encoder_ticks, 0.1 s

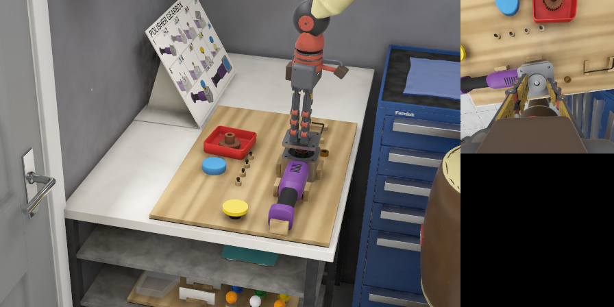R joints 11 3 32 104 0 41 -1, 504 -89 127, 0 0 -100, -16 -99 0, 42. Torso joints 258. Base. Camera 385 1549 943, 15 -87 -48, -98 -19 2
2170,2085,2413,3229,2048,2511,2032,42,258,0,0,2048

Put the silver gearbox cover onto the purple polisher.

2170,2086,2414,3229,2048,2508,2033,30,258,0,0,2048
